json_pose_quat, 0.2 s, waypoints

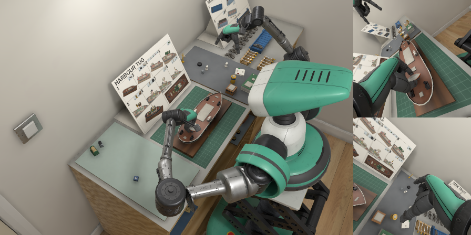R 468 -346 256, 1 1 -100, 100 -1 1, 72, tips 15 -12 123, 15 106 124, 6 44 74, -9 40 66, -21 39 60. L 424 52 84, -1 -5 -100, 0 100 -5, 1, tips 15 -36 124, 16 -60 125, 7 -45 63, -10 -43 56, -22 -42 51. Base. Camera 26 771 1155, 35 -53 -77, -84 -55 0
{"right": {"position": [0.468, -0.346, 0.256], "rotation": [0.000, -0.709, -0.705, -0.009], "gripper": 0.072, "thumb": [0.015, -0.012, 0.123], "index": [0.015, 0.106, 0.124], "middle": [0.006, 0.044, 0.074], "ring": [-0.009, 0.040, 0.066], "little": [-0.021, 0.039, 0.060]}, "left": {"position": [0.424, 0.052, 0.084], "rotation": [0.006, 0.001, -1.000, 0.025], "gripper": 0.001, "thumb": [0.015, -0.036, 0.124], "index": [0.016, -0.060, 0.125], "middle": [0.007, -0.045, 0.063], "ring": [-0.010, -0.043, 0.056], "little": [-0.022, -0.042, 0.051]}, "base": [0.000, 0.000, 0.000]}

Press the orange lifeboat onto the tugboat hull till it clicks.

{"right": {"position": [0.467, -0.346, 0.256], "rotation": [-0.001, -0.705, -0.709, -0.004], "middle": [0.006, 0.044, 0.075], "ring": [-0.011, 0.040, 0.067]}, "left": {"position": [0.424, 0.053, 0.082], "rotation": [0.009, 0.006, -1.000, 0.022], "gripper": 0.000, "thumb": [0.017, -0.054, 0.117], "index": [0.019, -0.043, 0.118], "middle": [0.007, -0.045, 0.062], "little": [-0.021, -0.041, 0.053]}}
